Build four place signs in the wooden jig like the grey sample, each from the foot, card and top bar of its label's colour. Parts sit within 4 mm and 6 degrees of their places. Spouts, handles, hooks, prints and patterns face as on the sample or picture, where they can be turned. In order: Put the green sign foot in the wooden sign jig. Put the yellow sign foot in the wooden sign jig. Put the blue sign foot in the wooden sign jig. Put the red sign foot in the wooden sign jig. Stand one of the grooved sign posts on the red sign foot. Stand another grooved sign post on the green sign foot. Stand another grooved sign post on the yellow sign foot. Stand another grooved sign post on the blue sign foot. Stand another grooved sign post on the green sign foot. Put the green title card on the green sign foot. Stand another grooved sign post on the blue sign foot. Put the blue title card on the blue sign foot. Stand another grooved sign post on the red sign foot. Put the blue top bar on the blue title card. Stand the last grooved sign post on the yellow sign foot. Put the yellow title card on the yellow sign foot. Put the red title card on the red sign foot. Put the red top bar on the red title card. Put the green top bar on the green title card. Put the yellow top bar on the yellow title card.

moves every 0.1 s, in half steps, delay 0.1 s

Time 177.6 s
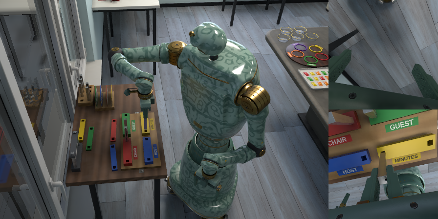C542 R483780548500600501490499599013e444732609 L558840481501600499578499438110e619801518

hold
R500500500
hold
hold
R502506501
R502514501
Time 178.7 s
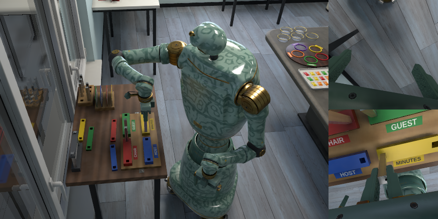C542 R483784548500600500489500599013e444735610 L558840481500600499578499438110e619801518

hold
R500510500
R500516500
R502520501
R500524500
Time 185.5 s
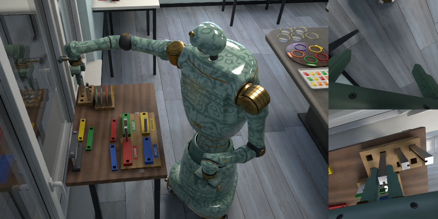C542 R387778619501600501494499600013e453730647 L558840481501600499578499438110e619801518

R506404496500528500500e496466494
R521408482500530500500
R539418467500530500500
R557446453500530500500
R568476440500530500500
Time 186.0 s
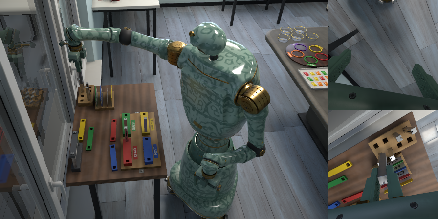C542 R395756612499600501522499598013e454723648 L558840481501600499578499438110e619801518

R577498432499530497500
R577514432499530497500
R579520433499530497500
R580520431499530497500
R580520431499530497500
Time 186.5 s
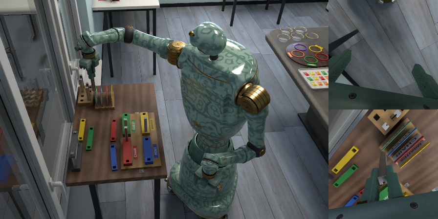C542 R415759594499600501549499587013e456723651 L558840481501600499578499438110e619801518

R577520432498530499500
R577520432498530499500
R580522431499530497500
R580520431501530498500
R580520431501530498500
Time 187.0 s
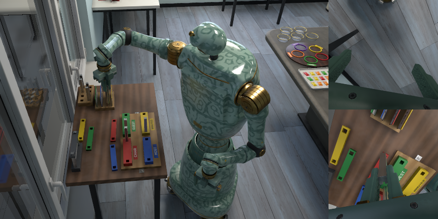C542 R436764576499600501572499569013e452723645 L558840481501600499578499438110e619801518

R580520431498530499500e477494451
R579520433498530499500e477490445
R579518433499530497500
R580518431499530497500
R577520432499530497500
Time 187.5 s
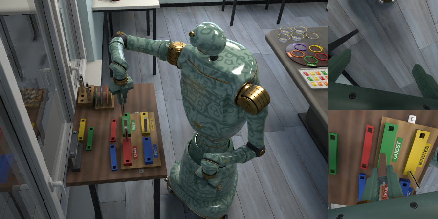C542 R458769557500600502589500545013e446721628 L558840481501600499578499438110e618801518

R577520432498530499500
R577520432498530499500
R579522433499530497500
R574524435499528497500
R565526443498524499500
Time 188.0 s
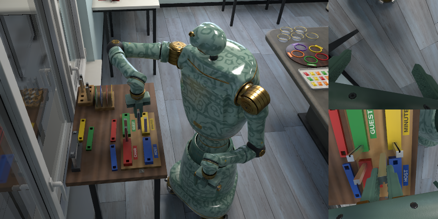C542 R478775539500600502598500518013e444719602 L558840481501600499578499438110e618801518

R543528462498516499500
R523528483
R508518495
hold
hold
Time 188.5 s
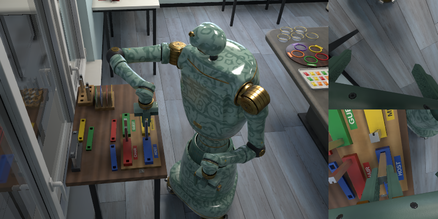C542 R484781534500600501599500511013e445721594 L558840481501600499578499438110e618801518

R502506501
R502514501
R500518500498500499500
R500518500
R501522503
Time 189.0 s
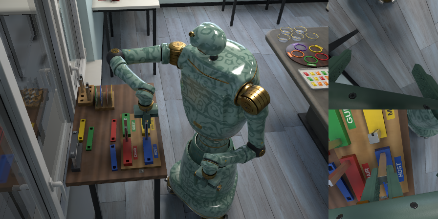C542 R484784534500600500599500511013e445724595 L558840481501600499578499438110e618801518

R501528503
R500530500
R500530500
hold
R501516503
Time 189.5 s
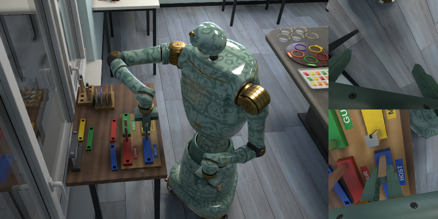C542 R485789534500600500599500511013e445727595 L558840481500600499578499438110e618801518

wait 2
R499510502
R500504500503502499515
hold
R501502503500500500500
hold
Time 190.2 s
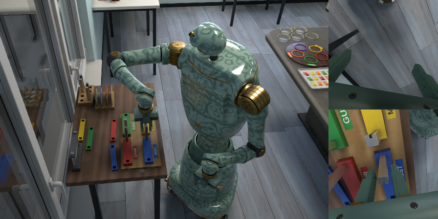C542 R484789534501600501599499510028e445727595 L558840481501600499578499438110e618801518

hold
hold
R500482500
R497464501e499482502
R490448511
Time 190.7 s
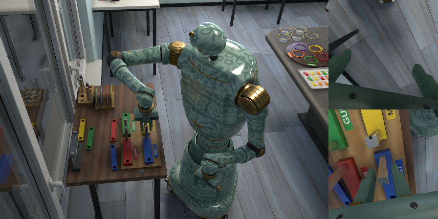C542 R484786534500600500599500511028e445725595 L558840481501600499578499438110e618801518

R476440525
R453452549
R433472567
R425488573
R424496577502500501497
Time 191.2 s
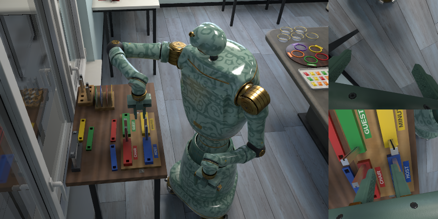C542 R472775546501600500599499511028e444720616 L558840481500600499578499438110e618801518

R424500577
R424500575
R424500577
R424500577
R424500577
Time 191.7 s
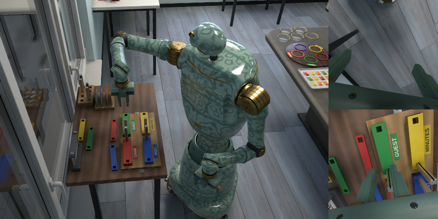C542 R451774567501600500599499511025e451723641 L558840481500600499578499438110e618801518

R424500577
R424500575
R424500577
R424500577
R424500577
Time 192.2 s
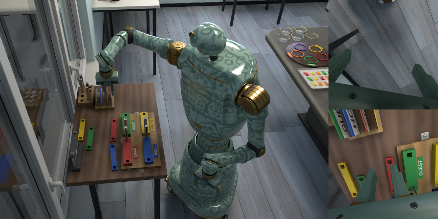C542 R430774588501600500599499511025e459724655 L558840481500600499578499438110e618801518

R424498575
R424500575
R424500575
R424500575
R429506568
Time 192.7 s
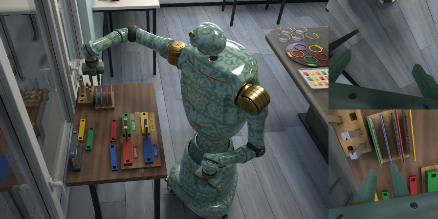C542 R408774609501600500599499511025e461724658 L558840481500600499578499438110e618801518

R438512561
R458520540
R481524517
R495516502
hold
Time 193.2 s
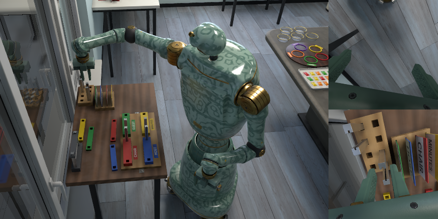C542 R397779621501600500599499511025e460725657 L558840481501600499578499438110e618801518

hold
hold
R500512500
R498526499498500499500
R498536499
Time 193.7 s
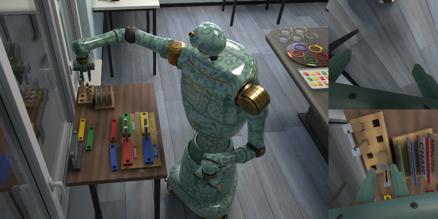C542 R397781620501600500599499511025e460726656 L558840481500600499578499438110e618801518

R500538500
R502532501
R502524501
R502512501
hold
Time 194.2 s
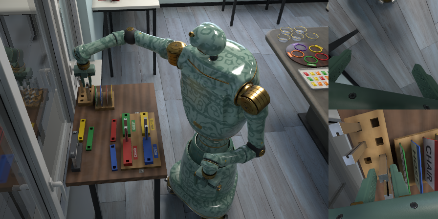C542 R397790620501600500599499511025e459727656 L558840481501600499578499438110e618801518

hold
R500498500500500500474
hold
hold
hold
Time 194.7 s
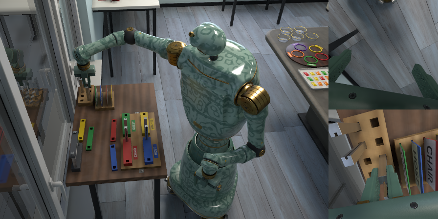C542 R397790620501600500599499511013e459727656 L558840481501600499578499438110e618801518

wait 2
R502484501
R502464501
R502440501
R502422501
R503408499
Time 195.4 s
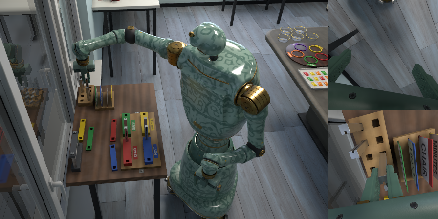C542 R397778621501600500599499511013e460725657 L558840481501600499578499438110e618801518

R508402495
R526408482e498480499
R546424468e502482505
R566456453
R578488443
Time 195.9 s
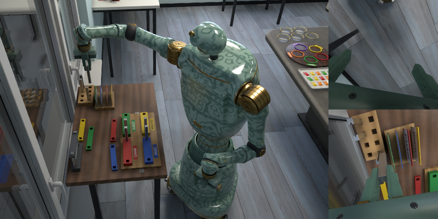C542 R406757614500600500599500511013e461722658 L558840481501600499578499438110e619801518

R581510440501500498500
R583522441
R583528441
R583530441
R584530439
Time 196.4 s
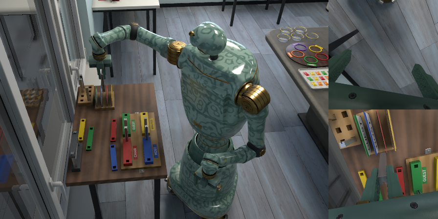C542 R428762597500600501599500511013e462722660 L558840481501600499578499438110e619801518

R584528439
R584532439
R579538441
R572548447e478502473
R560554458
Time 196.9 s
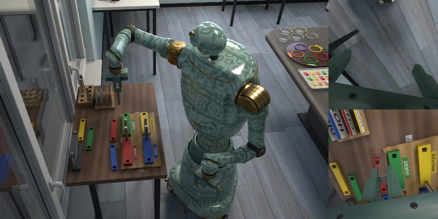C542 R449772582500600501599500511013e458723654 L558840481501600499578499438110e619801518

R537548475
R516540491
R505522498
hold
hold
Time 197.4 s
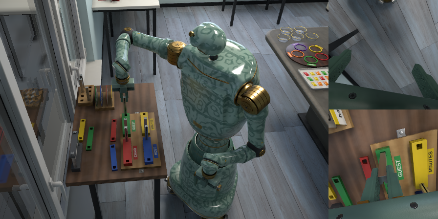C542 R454781578501600500599499511013e456725651 L558840481500600499578499438110e618801518

hold
R500506500
R500514500
R502518501
R502518501
R502522501
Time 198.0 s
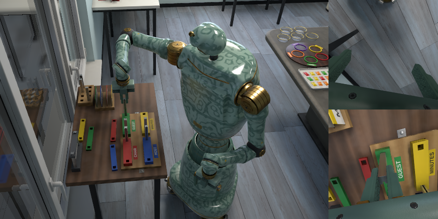C542 R454784578501600500599499511013e456726651 L558840481501600499578499438110e619801518

R500528500
R500530500
R500530500
R502522501
R501516503
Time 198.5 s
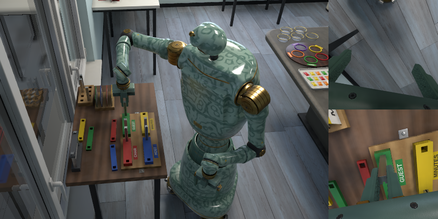C542 R454788578500600500599499511013e456727651 L558840481500600499578499438110e619801518

hold
hold
R500510500
R500504500500502500515
R500502500
R502502501500500500500
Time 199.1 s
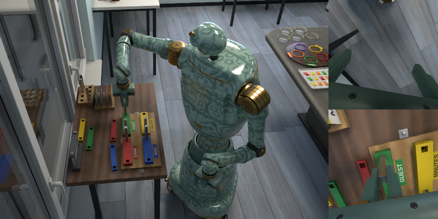C542 R454788578500600500599500510028e456727651 L558840481501600499578499438110e619801518

R502498501
hold
hold
hold
R500484500
R499466502
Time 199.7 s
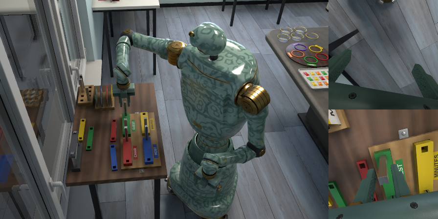C542 R454788578501600500599499510028e456727651 L558840481500600499578499438110e618801518

R488450510
R472444524501500498500
R451462542
R432488559501500498500
R423506566
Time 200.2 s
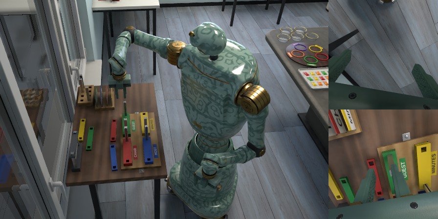C542 R446777585502600500599498511028e461724658 L558840481500600499578499438110e619801518

R421514567501498498485
R421516567501498498500
R421516565501500498500
R421516565
R421520565503500499500
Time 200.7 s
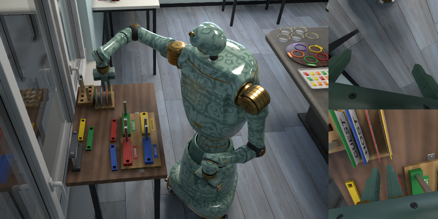C542 R424781604505600500599495511013e465725662 L558840481500600499578499438110e619801518

R428522559
R436526554500498500500
R460528534
R485530514
R497518501
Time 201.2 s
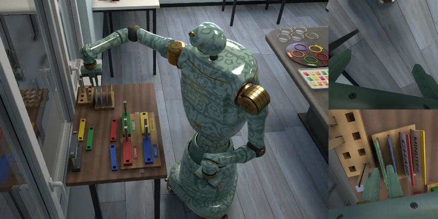C542 R408788617506600500599494512013e463726660 L558840481500600499578499438110e619801518

hold
R500500500
hold
R500502500
R502510501
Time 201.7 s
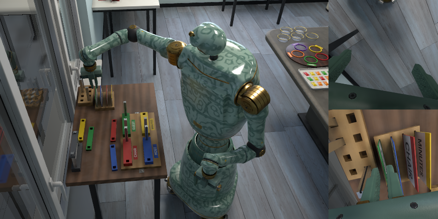C542 R408790617506600500599494512013e463726660 L558840481501600499578499438110e619801518

R502520501
R502528501
R502530501
R502526501
R502518501
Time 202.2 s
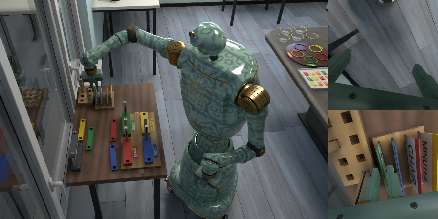C542 R408797617506600500599494512013e462727660 L558840481501600499578499438110e618801518

R502510501
hold
hold
R500500500500500500487
hold
hold
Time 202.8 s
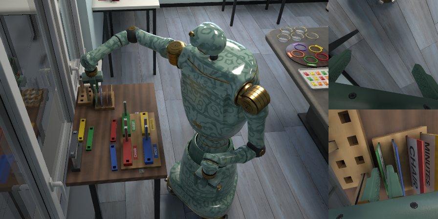C542 R408798617506600500599494512001e462727660 L558840481500600499578499438110e619801518

hold
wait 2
R500484500
R500464500
R501442498
R501426496
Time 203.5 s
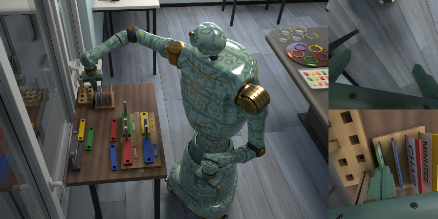C542 R408793617506600500599494512001e463726660 L558840481501600499578499438110e619801518

R510418484502500501500
R523416472502502501500
R539424457
R554442443499500502500
R562460433
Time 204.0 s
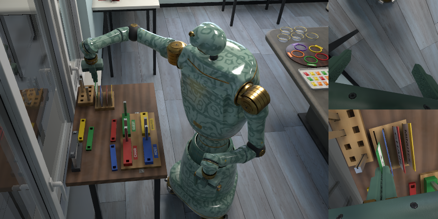C542 R414772609504600501599496511001e463724661 L558840481501600499578499438110e618801518

R567474431500500500500
R569482427500502500500
R571486428
R571486428498500499500
R571486428497500501500
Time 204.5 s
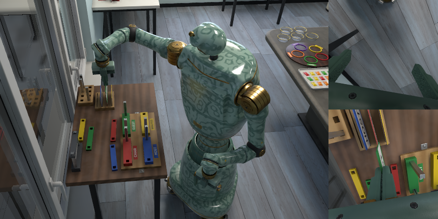C542 R433765590502600501599497511001e458724655 L558840481501600499578499438110e618801518

R571486428e470488453
R571488428500500500500
R567492431
R561498437498500499500
R543510458
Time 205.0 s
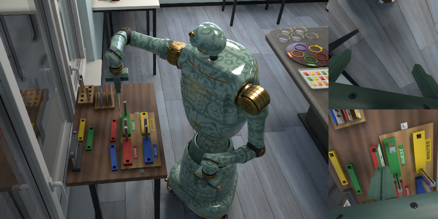C542 R451762571501600501599499510001e450721640 L558840481501600499578499438110e618801518

R519518481
R506514496
R503506499500500500500
hold
hold
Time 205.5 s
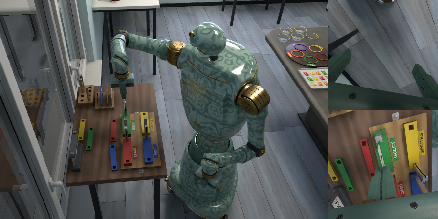C542 R455765567501600501599499510001e449722638 L558840481500600499578499438110e618801518

R499506502
R501514503
R502516501498500499500
R500518500
R502524501
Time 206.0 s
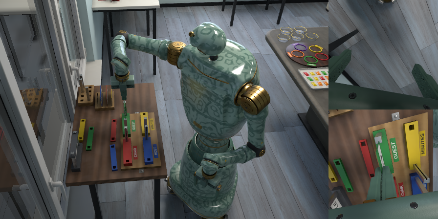C542 R455768567501600500599499510001e449724639 L558840481501600499578499438110e618801518

R502532501
R499540502
R499546502
R502548501
R502548501
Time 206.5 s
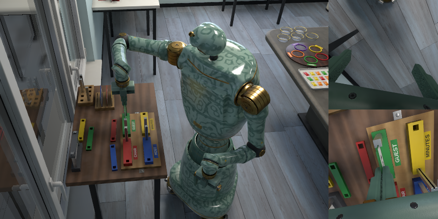C542 R455779567501600500599499510001e450729640 L558840481501600499578499438110e618801518

R502544501
R500540500
R500532500
R499524502
R501512503
